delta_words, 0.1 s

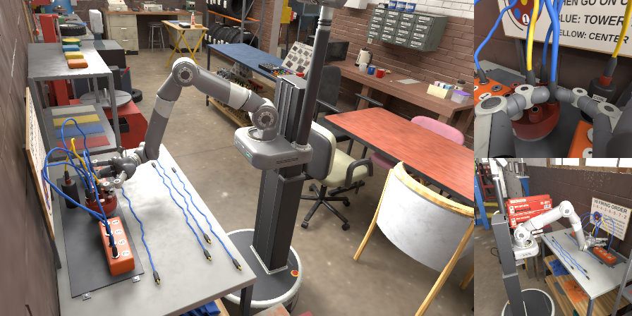R -499 773 1058, -56 14 -82, -83 0 56, 7, tips 0 -18 158, 30 126 155, 0 13 160, -30 124 157. Base. Camera 904, 4 50 87, 100 -7 0

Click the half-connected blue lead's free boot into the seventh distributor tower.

R right 1 down 1 away 1 tipaway 0 close 7t500503498i500499501m500493496r500501499 B500500500
